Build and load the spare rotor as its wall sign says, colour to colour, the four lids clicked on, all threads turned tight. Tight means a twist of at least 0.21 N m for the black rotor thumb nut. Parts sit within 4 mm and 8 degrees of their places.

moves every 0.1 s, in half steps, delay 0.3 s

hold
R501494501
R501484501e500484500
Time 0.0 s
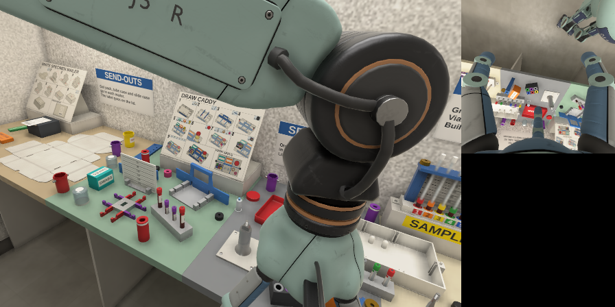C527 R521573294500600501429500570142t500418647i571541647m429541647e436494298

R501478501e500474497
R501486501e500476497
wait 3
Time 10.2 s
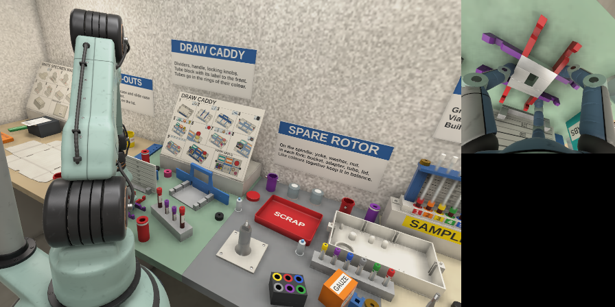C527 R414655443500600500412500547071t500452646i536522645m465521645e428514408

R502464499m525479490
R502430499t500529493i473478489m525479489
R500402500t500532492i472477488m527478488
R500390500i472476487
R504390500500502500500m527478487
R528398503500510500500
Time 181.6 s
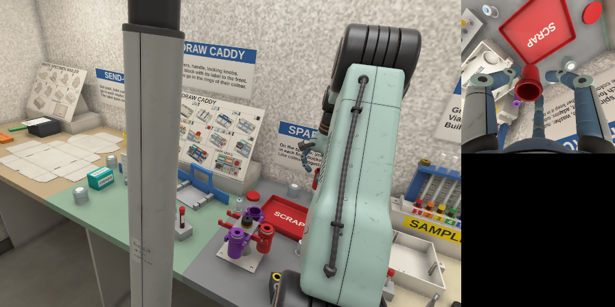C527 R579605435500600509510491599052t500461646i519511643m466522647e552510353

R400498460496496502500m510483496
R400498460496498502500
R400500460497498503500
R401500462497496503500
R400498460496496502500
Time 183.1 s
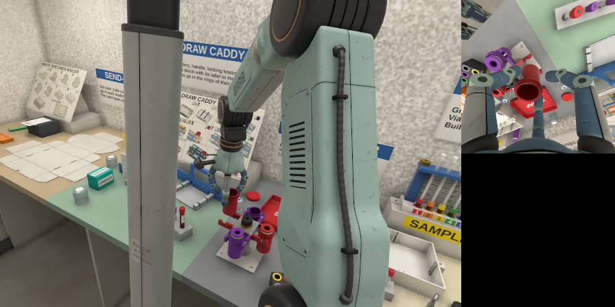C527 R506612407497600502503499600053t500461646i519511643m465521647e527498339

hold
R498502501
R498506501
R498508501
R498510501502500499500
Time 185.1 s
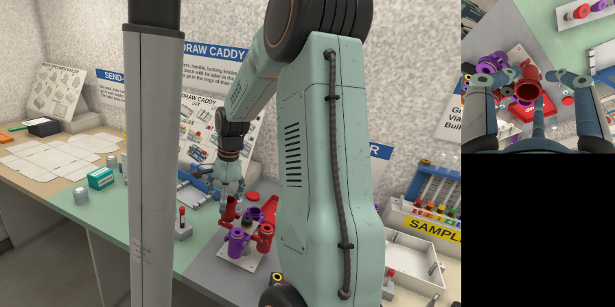C527 R505618407498600502503498600053t500461646i519511643m465521647e525500342

R502542499500498500500
R502536499
R499528498
R499518498t500510498m509488497
R500508500t500503499m503496499
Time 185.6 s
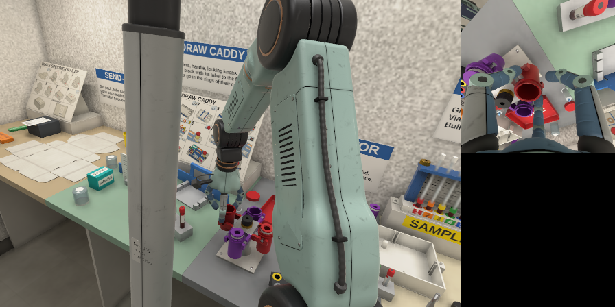C527 R505626407499600502503498600053t500461646i519511643m465521647e524503347

Rt500499500i501501500m499500500
Rt500497500i503502500m497501500
Rt500495500i505503500m495502500
Rt500489500i518510503m490504500
Rt500492500i518510503m492503500
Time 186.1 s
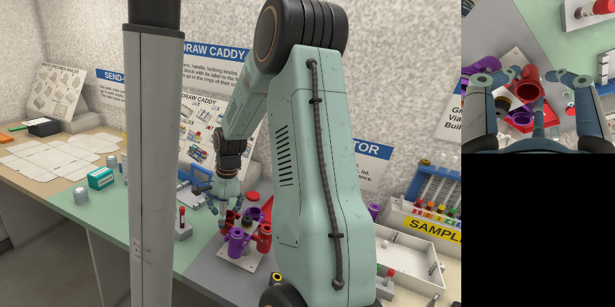C527 R505632407499600502502498600054t500460646i520511643m464523647e523505350

Rt500497500i515509503m498500500
Ri508505501
hold
Rt500501500i502501500
hold
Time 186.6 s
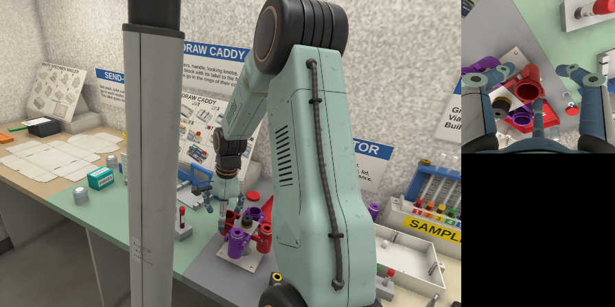C527 R505632407499600502502498600081t500450646i538521646m456526647e523505350

hold
hold
R502486499
R507468501
R528448507
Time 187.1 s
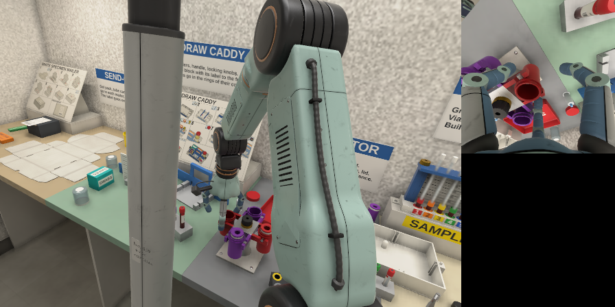C527 R505632407499600502502498600081t500451646i541524646m457525647e523505350

R552436513501500497500t500506500i495497500m505497500
R576450517500500496500t500512500i490494500m510494500
R592470523500500496500t500512500i490494500m510494500
R600486526500500496500t500512500i490494500m510494500
R600496526500498496500t500503500i496498500m504497499
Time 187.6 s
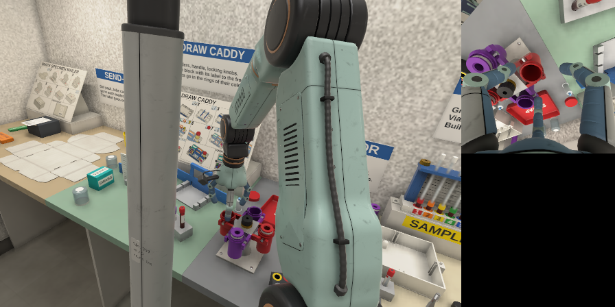C527 R511621408499600502502498600079t500452646i541523646m458524647e527501344

R601500523499498494500t500506498i492495498m509495497
R601500523501500493500t500502500i498499500m503498500
R602500525502500495500t500506499i494497499m507496499
R602500525502500495500t500500501i499500500m500500501
R602502525499500494500i501501501
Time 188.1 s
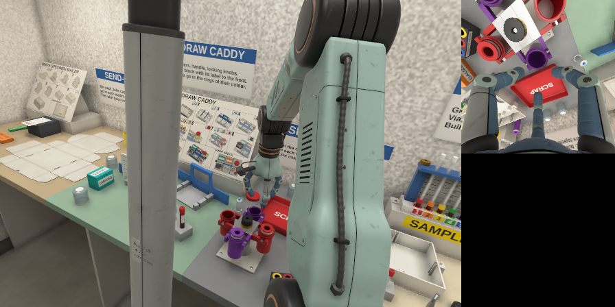C527 R538617414502600502501498600051t500467646i529516646m471517646e536501345

R602500525499498494500
R602500525502498495500
R600500524502500495500m499501500
R602500525502500495500
R602500525502500495500
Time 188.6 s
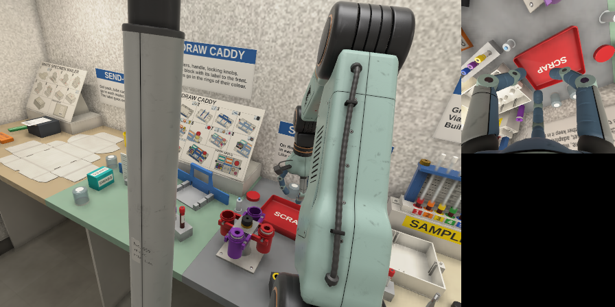C527 R566617421506600503500497600045t500469646i526515646m474515646e546506350

R602500525499500494500
R602502525499498494500
R602502525502498495500
R600500524502500495500
R601500523502500495500
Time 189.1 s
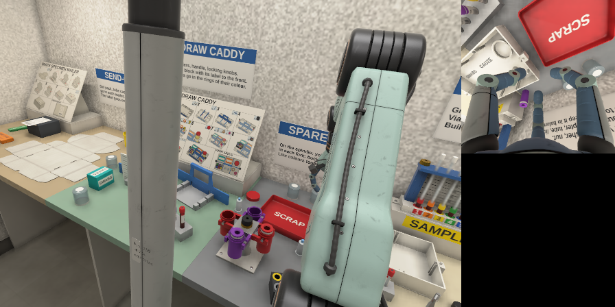C527 R594617428510599503500497600046t500469646i527516647m473516646e558513356

R602502525502500495500
R600504526502500495500
R600508524499500494500
R594522522
R585534522498500496500
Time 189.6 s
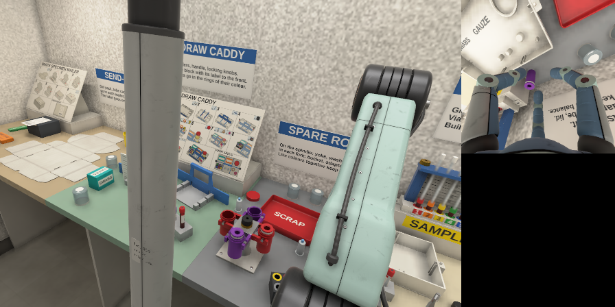C527 R622617434514599504499496600046t500469646i527516647m473516646e571526362

R553538515497498499500
R526534508498500501500
R508518503500500500500
hold
hold
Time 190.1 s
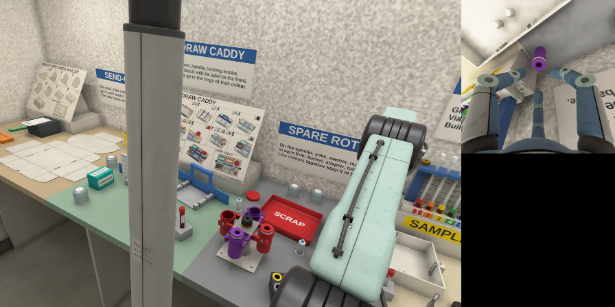C527 R644623439516599502499498600046t500469646i527516647m473516646e583550369

hold
R498516501
R496532502
R496548502
R498556501
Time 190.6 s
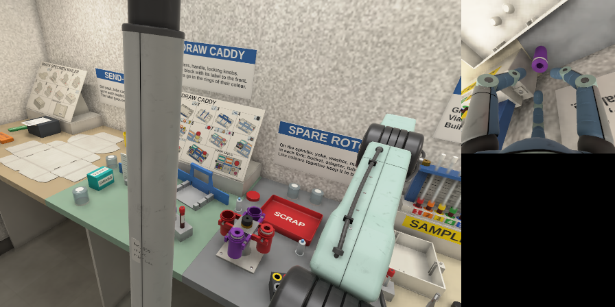C527 R645626439515599502498498600046t500469646i527516647m473516646e584553369

R500546500
R500530500
R500514500
hold
hold
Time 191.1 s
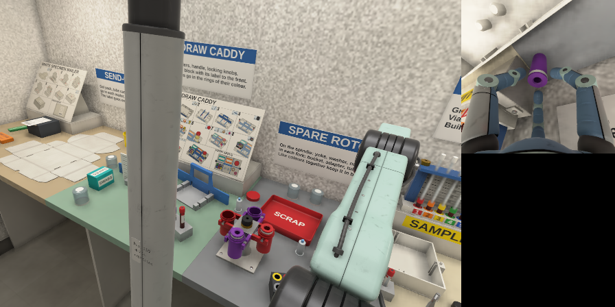C527 R645638440515599502498498600046t500469646i527516647m473516646e585558370

Rt500512500i490494500m510494500
hold
Rt500512500i489493500m510494500
Rt500501499i498498498m501499499
Rt500504497i493496495m506496496
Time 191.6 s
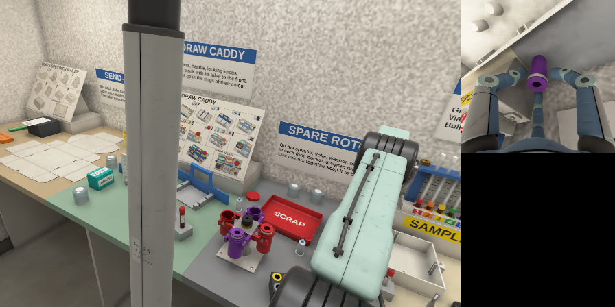C527 R645640440516599502498498600043t500471647i525515647m474515646e585558371

Rt500509495i488493493m511493494
Rt500510495i487493493m512493494
hold
hold
R500484500i488493495
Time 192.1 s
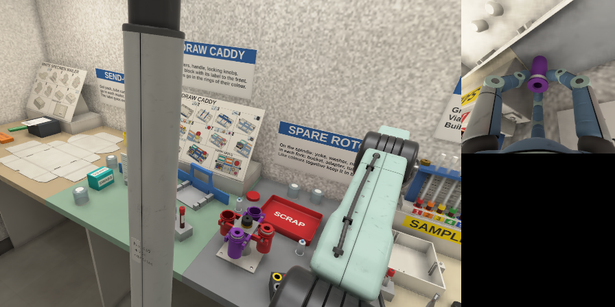C527 R645640440516599502498498600030t500478646i520511646m480512646e585558371

R500462500501500497500
R499432498503500497500
R497408499504500498500
R492396497504500498500
R482398495503498497500
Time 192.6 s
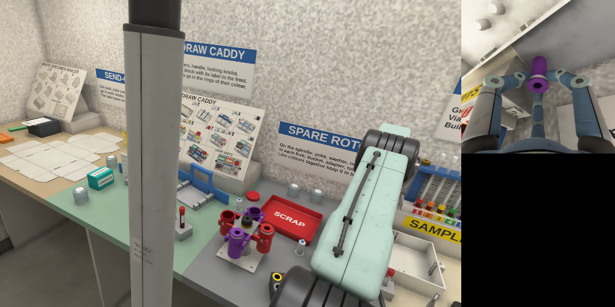C527 R645637440516599502498498600029t500478646i520511646m480512646e584556370

R460404490503498497500
R435422484504498498500
R415446478500496500500
R401470473498496501500
R397488473498496501500
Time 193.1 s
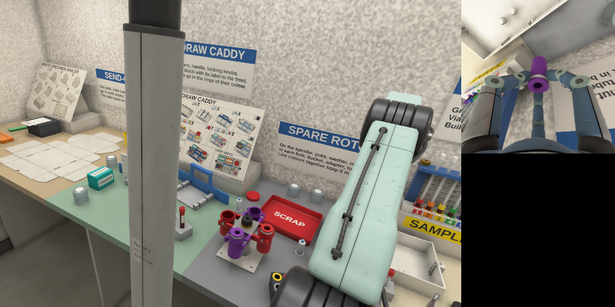C527 R640610439519598506497494600029t500478646i520511646m480512646e579537365

R396496471498496501500
R394500472497494503500
R394500472
R393500473497496503500
R395498474496496502500
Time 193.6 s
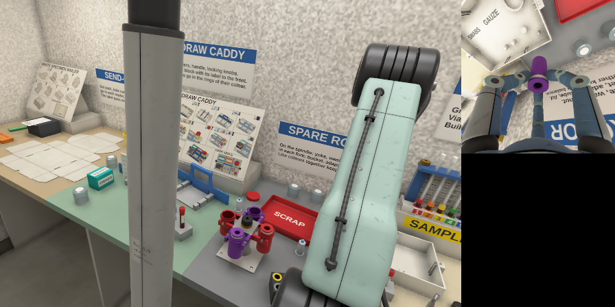C527 R614602432520598507494494600029t500478646i520511646m480512646e563515355

R397498473496494502500
R396500471499494503500
R397500473499496503500
R395498474497496503500
R395500474497496503500
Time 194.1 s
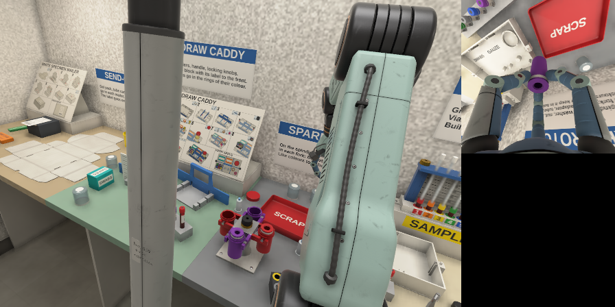C527 R586602425518598506489496599029t500478646i520511646m480512646e550504346

R394500472497496503500
R394500472499496503500
R394502472499496503500
R400510474496494502500
R407518475
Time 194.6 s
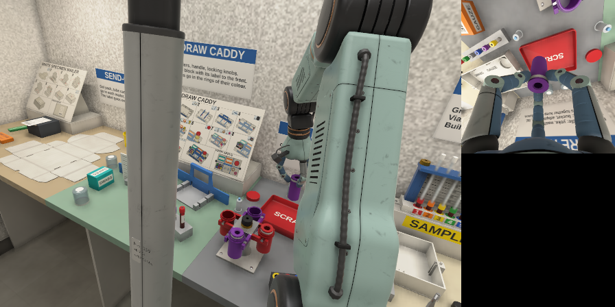C527 R557602417516599505485497599029t500478646i520511646m480512646e540498339

R435524484499498503500
R464524490499498503500i487494494m510492495
R488516497
hold
hold
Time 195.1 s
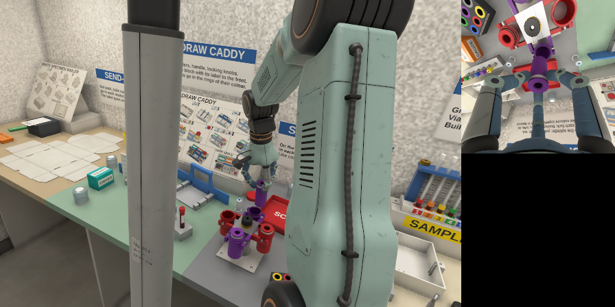C527 R533605411516599504482499598029t500478646i520511646m480512646e532497336

hold
hold
R502502499501500502500
R502506499
R500510500501500502500
R501510502
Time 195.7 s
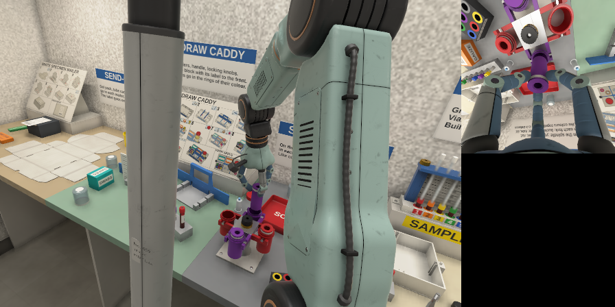C527 R530608411515599504481499598029t500478646i519512646m480511646e531497337

R501510502501500502500
R502510499
R502510499
R500510500i488493495m511494495
R498510501
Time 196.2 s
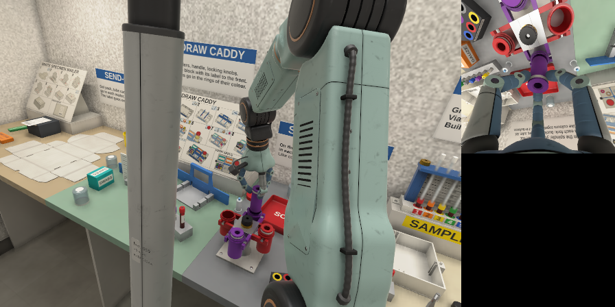C527 R531610411513599505481498598029t500478646i519512646m480511646e532497338

R499508498
hold
R500500500
hold
hold
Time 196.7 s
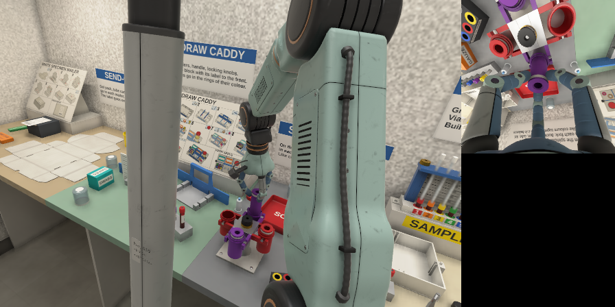C527 R531613411513599505481498598029t500478646i520511646m480511646e532498339

hold
R500510500
R500522500
R500536500
R500542500
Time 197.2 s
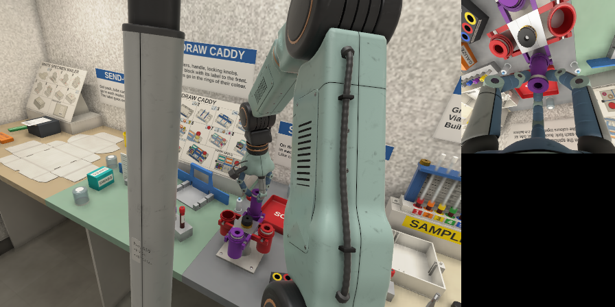C527 R531613411513599505481498598029t500478646i520511646m480512646e532498339

R500540500
R500532500
R500524500
R499516498499500498500t500507498i491494496m508495497
R499508498t500502499i497498499m503498499
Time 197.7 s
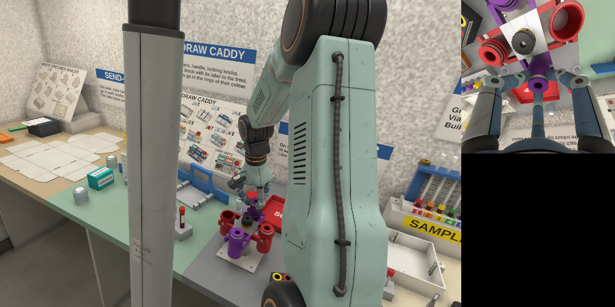C527 R531622411513599505481498598029t500478646i520511646m480512646e531501345

R500508500t500499500i501501501m499501500
Rt500497500i503502501m498502500
Rt500496500i505503501m496503500
hold
Ri506504502m499501500
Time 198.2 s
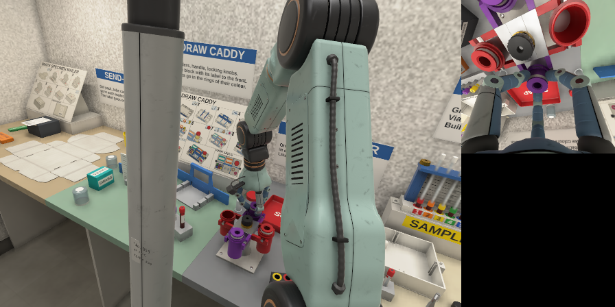C527 R530625411514599505481498598031t500476646i519511645m479511646e531502347

Ri507504503
Ri508505503
Ri508506503
Ri509506504
Ri510506504
Ri511507504
R498502501t500498500i514509504m498501500
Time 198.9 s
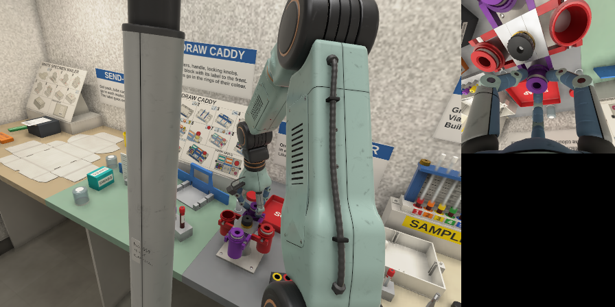C527 R531625410514599505481498598036t500472646i521511644m476514646e531502347

R494492501500500500500t500497500i515510504m497502500
R485476500i502501500m497502501
R456468496499500503500t500498500i496497499
R428468492i494496498
R408478492499498503500
R399490492498498505500
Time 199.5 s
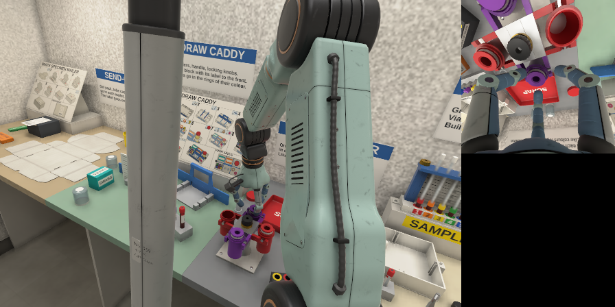C527 R529623411514599505481498598050t500470646i533520648m474515646e530502345

R396498491496500506500
R399500492499500507500
R401500491499500507500
R396500491498500505500
R398500490498500505500
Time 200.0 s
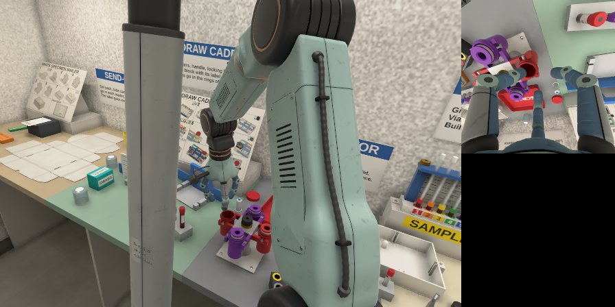C527 R502618408510599503481499598047t500469646i528516646m473516647e522501344

R398502490499498507500
R399502492499498507500
R399502492496500506500
R399510492498500505500
R403522490498500505500
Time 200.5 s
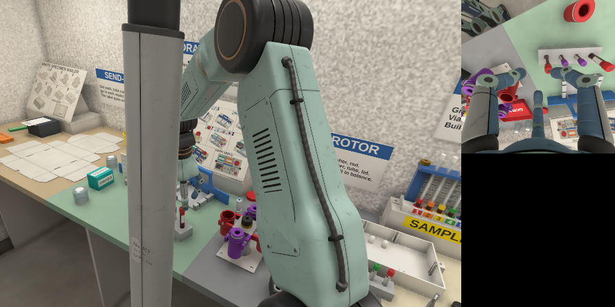C527 R474618406505600502480499598047t500469646i528516646m473516647e510505345

R419542491498500505500
R438558496500498504500
R464554499500498504500
R486540498
R497520499
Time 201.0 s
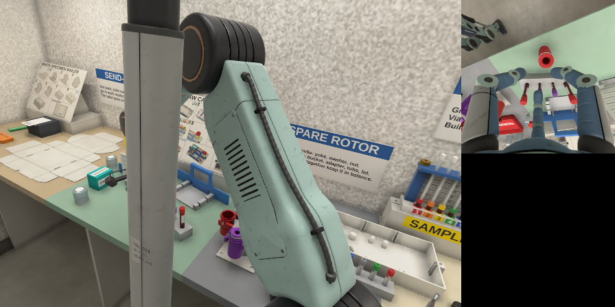C527 R450625404502600500480500598047t500469646i528516646m473516647e497513349

hold
hold
hold
R500514504500502500500
R498528510
R499532507501502502500
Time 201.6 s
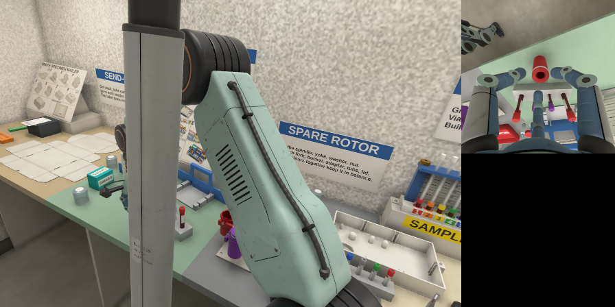C527 R446632404500600500479500598047t500469646i528516646m473516647e492518352

R499526503
R500514500
hold
hold
Rt500511500i490495500m511494500
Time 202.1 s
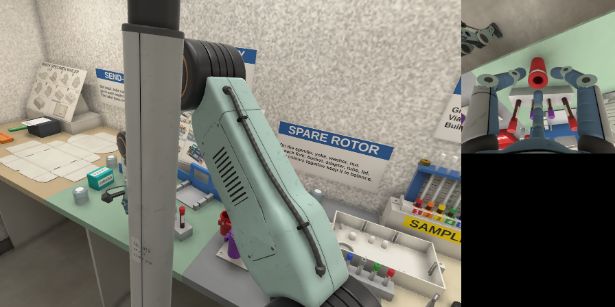C527 R446638405500600500481500598047t500469646i528516646m473516647e491521354

hold
Rt500512500i490494500m511493499
Rt500499500i494496500m502498499
Rt500503498i495497497m506496497
Rt500508495i490494494m511494494
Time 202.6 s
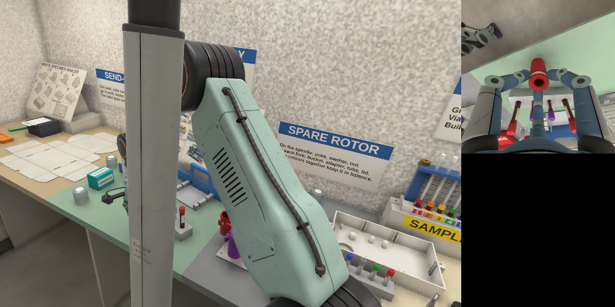C527 R446639405499600500481500598031t500477647i521513647m480512647e491521355

Rt500513495i487493493m515493493
hold
Rt500511496m514492493
Rt500510496
Rm513491493
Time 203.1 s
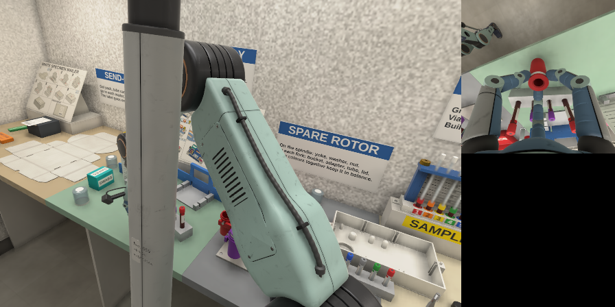C527 R446639405499600500481500598029t500478646i520512646m481511646e491521355

hold
hold
R500486500
R500466500
R500438500
R500414500
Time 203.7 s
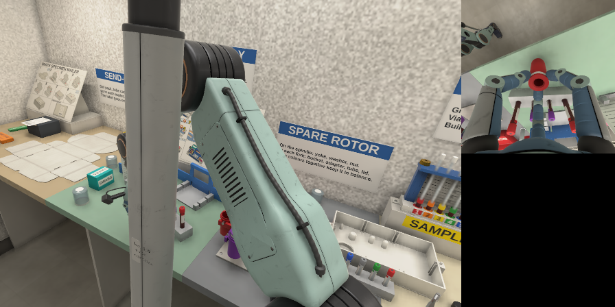C527 R446639405499600500481500598028t500478646i520512646m481511646e491521355

R504404500
R513402499
R530406499499500498500
R551414501
R573438501
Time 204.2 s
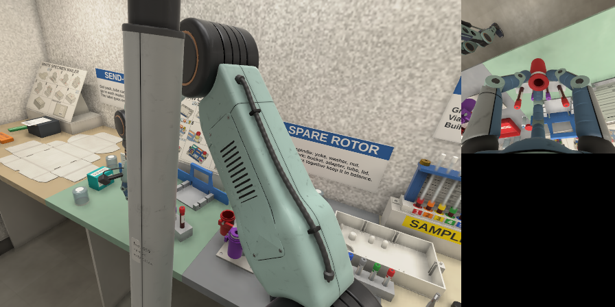C527 R446621405499600501481499598028t500478646i520512646m481511646e495514349

R591462502
R602480501
R602492501
R602498501
R602500501502500499500
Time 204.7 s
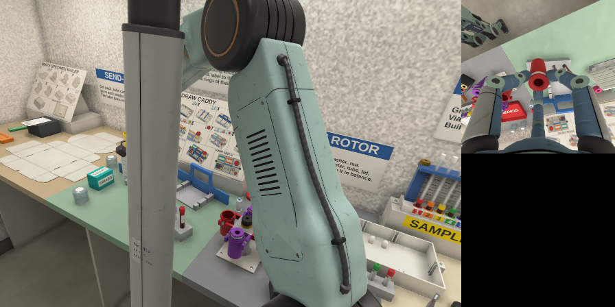C527 R462602405499600500480499598028t500478646i520512646m481511646e508503341

R604502500
R601504499
R599510500
R590516500
R562522500
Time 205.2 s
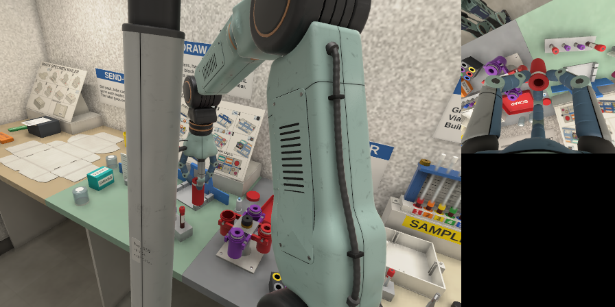C527 R490601405499600501481498598028t500478646i520512646m481511646e522497335

R531524501
R512516501
hold
hold
hold
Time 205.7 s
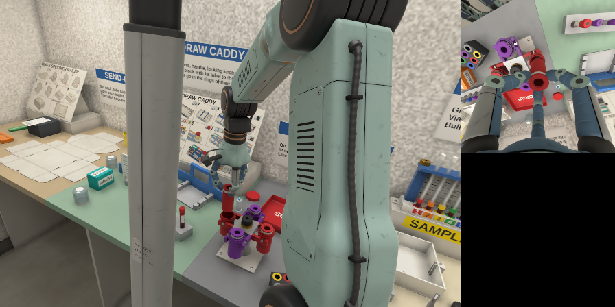C527 R509605405499600501481499598028t500478646i520512646m481511646e528496334

R500500500
R500502500
R500504500
R500508500
R500510500
R501510497
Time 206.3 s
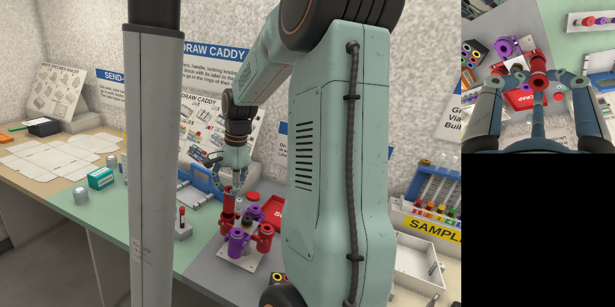C527 R510606405499600501481499598028t500478646i520512646m481511646e528496334

R501510497498500501500
R500512500m512491494
R501512502
R500510500
R500508500
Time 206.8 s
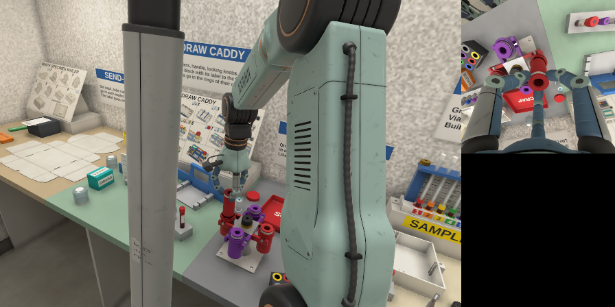C527 R510609404499600501481499598028t500478646i520512646m481511646e528496335

hold
R500502500
hold
hold
hold
